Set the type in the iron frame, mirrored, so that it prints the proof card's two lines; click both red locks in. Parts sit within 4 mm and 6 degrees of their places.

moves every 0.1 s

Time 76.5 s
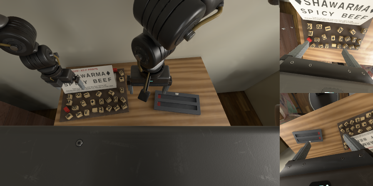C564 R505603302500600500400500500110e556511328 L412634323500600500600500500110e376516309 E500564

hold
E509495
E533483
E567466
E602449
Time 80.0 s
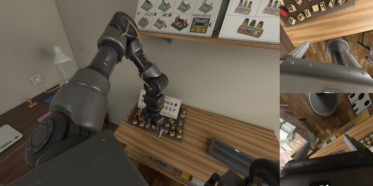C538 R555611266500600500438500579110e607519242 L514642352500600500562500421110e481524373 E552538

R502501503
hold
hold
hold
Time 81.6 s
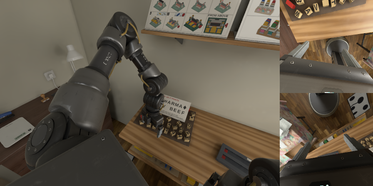C538 R555611266500600500438500579110e606519241 L513642352500600500562500421110e479524372 E552538

R499500500 B500500555
L499500500 B500500562
B500500568
B499500573
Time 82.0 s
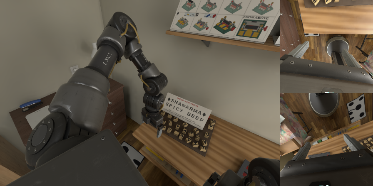C538 R555611266500600500438500579110e605519245 L513642352500600500562500421110e475524372 E552538

B499500578
R499499500 B500500581
B500500585
B500500586
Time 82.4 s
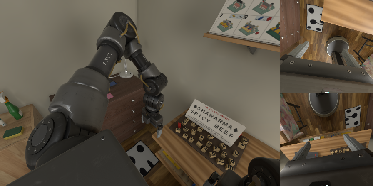C538 R555611266500600500438500579110e606519241 L513642352500600500562500421110e479524372 E552538

R500500500 B499500589
B500500589
B499500589
B500500588
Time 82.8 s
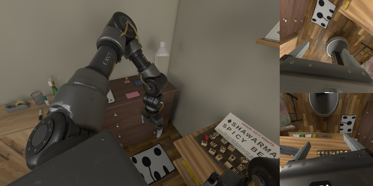C538 R555611266500600500438500579110e606519241 L513642352500600500562500421110e479524372 E552538

B499500585
B500500583
B500500579
R500500499 B500500576
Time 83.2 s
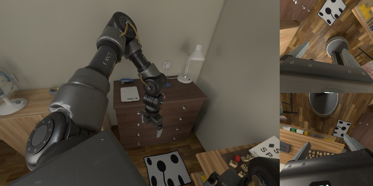C538 R555611266500600500438500579110e606519242 L513642352500600500562500421110e479524372 E552538

B499500570
B499500564
B500500558
B500500552
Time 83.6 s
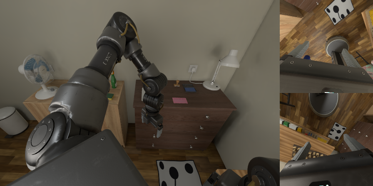C538 R555611266500600500438500579110e606519244 L513642352500600500562500421110e477524372 E552538

R501500499 B500500545
B500500537
L501500499 B500500529
B500500520
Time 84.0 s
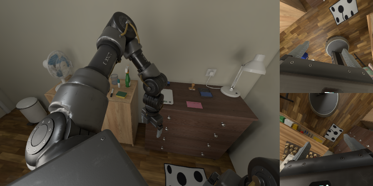C538 R555611266500600500438500579110e606519241 L513642352500600500562500421110e480524372 E552538

R501500499 B500501511
L502499499 B501501504
B508501500
R501500499 B519500499
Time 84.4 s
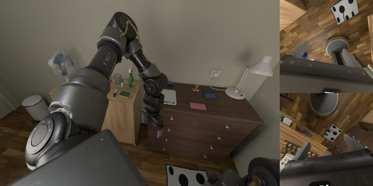C538 R555611266500600500438500579110e607519242 L514642352500600500562500421110e481524372 E552538

B532500498
B543500497
B553500498
B561500497
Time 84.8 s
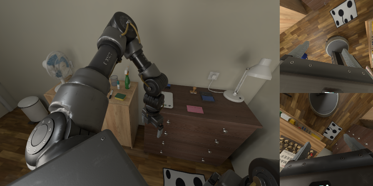C538 R555611266500600500438500579110e607519242 L514642352500600500562500421110e481524372 E552538

B566500498
B570500499
B570500499
B570500499
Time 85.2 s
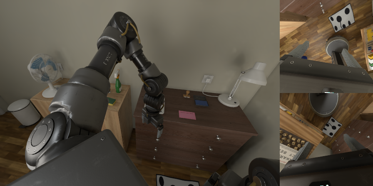C538 R555611266500600500438500579110e606519241 L513642352500600500562500421110e480524372 E552538

B567500499
B560500500
B552500499
B543500499
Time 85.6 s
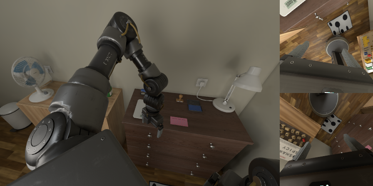C538 R555611265500600500438500579110e605519241 L513642352500600500562500421110e479524371 E552538

B532500499
B521500500
B509500499
B502500493
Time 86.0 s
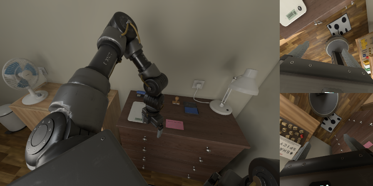C538 R555611265500600500438500579110e606519241 L513642352500600500562500421110e480524371 E552538

B499500482
B499500469
B499500455
R503501499 L504500500 B500500443
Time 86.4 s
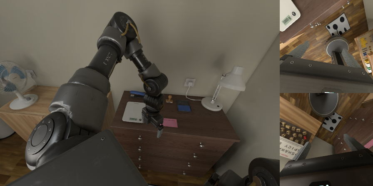C538 R555611266500600500438500579110e607519241 L514642352500600500562500421110e481524372 E552538

B500500434
B500500426
R500499498 B500500421
B500500418
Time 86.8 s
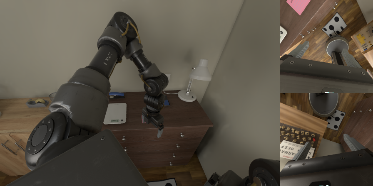C538 R555611265500600500438500579110e606519241 L514642352500600500562500421110e480524372 E552538

L501500499 B500500420
B500500424
L500500500 B501500430
R499500500 B501500436
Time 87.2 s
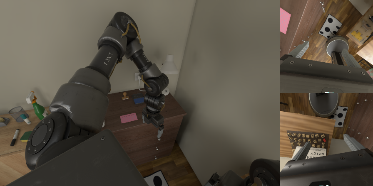C538 R555611265500600500438500579110e606519241 L514642352500600500562500421110e480524372 E552538

R499500500 B500500447
B500500458
L498500500 B500500472
B500500486
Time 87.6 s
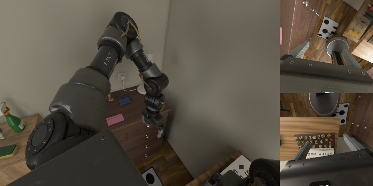C538 R555611265500600500438500579110e606519241 L514642352500600500562500421110e481524372 E552538

R498500502 L497500501
L498500501
hold
hold
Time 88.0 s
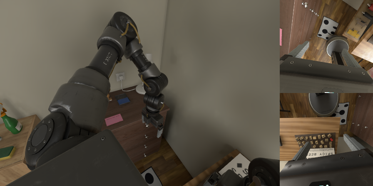C538 R555611266500600500438500579110e606519241 L513642352500600500562500422110e480524372 E552538

hold
E497501
E482502
E457505
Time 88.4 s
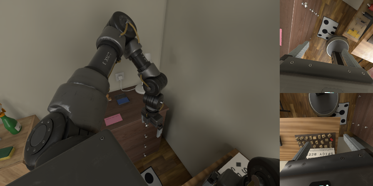C538 R554611267500600500437500578110e606519243 L511642352500600500563500422110e478524372 E551538

E424508
E392512
E365514
E346516
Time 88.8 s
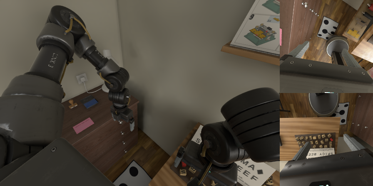C540 R541610282500600500417500556110e597518275 L475641351500600500583500444110e437523360 E534540

E335517
E334518
E342517
E359515
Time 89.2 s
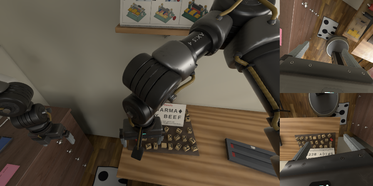C545 R494609298500600500401500484110e540517331 L399640303500600500599500517110e365522283 E491545

E384512
E416509
E451505
hold
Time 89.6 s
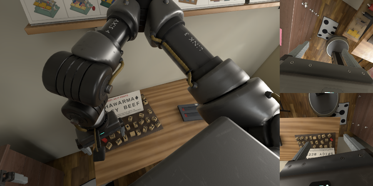C547 R469608292500600500415500447110e498516340 L379639260500600500585500553110e355521229 E468547

hold
hold
hold
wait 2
R498505504500505500460
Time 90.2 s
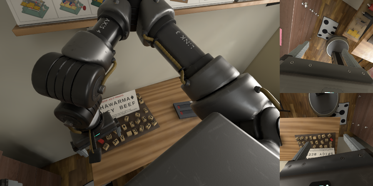C547 R466608291500600500418500443110e493516340 L378639254500600500582500558110e356521222 E465547

R496513509500512500460
R492525517500524500460
R488536526500535500460
R485547533500545500460
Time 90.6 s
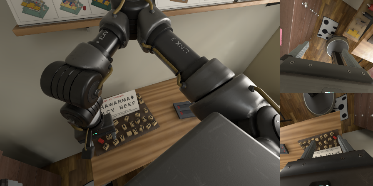C547 R463617297500600500404500471066e493525345 L378639254500600500582500558110e356521222 E465547

R483552537500551501472
R482556539500554501500
R483556540500554501500
R488555541500551500500e510546511
